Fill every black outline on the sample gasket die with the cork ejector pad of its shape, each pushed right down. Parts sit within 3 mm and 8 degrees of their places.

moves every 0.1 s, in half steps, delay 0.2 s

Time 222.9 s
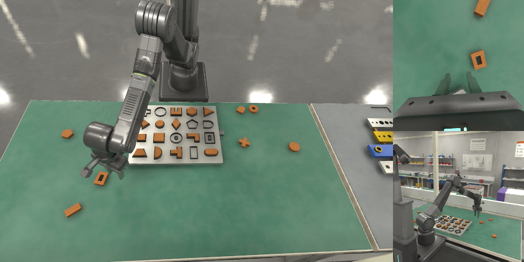C553 R442700342499600497409500542039e479591413

R421498433498532501500
R422500435496532502500
R423500438497532503500
R436500446497526503500
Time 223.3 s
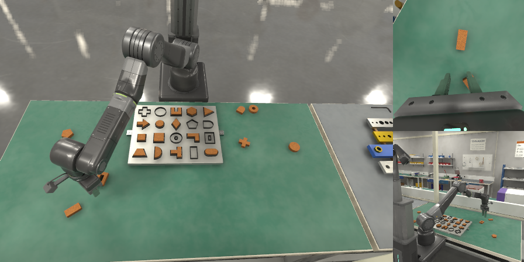C553 R423700325497600497424500565039e470605403

R449502455497520503500
R468502473496514502500
R485502487
R497498497498502501500
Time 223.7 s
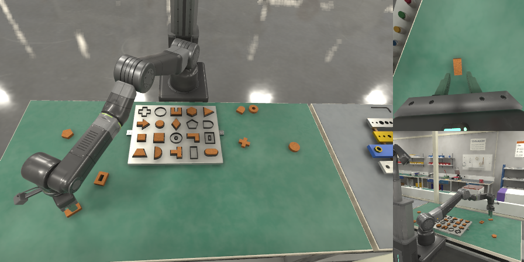C553 R410701315495600496436499577039e463624394

R500498500
hold
hold
R503504501
R504512500
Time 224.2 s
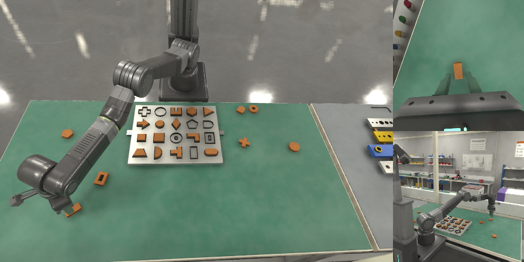C553 R408701313494600495439500579039e461628393

R505524502
R503532503
R503534501
R503532501
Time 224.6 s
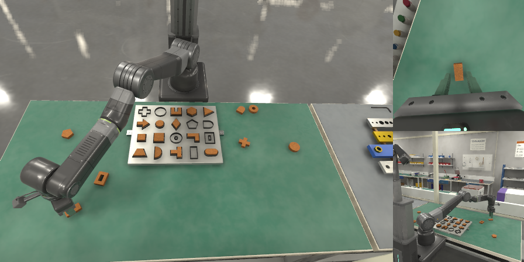C553 R408705313494600496439500579039e461629393

R503522503
R502510504
R501502502
hold
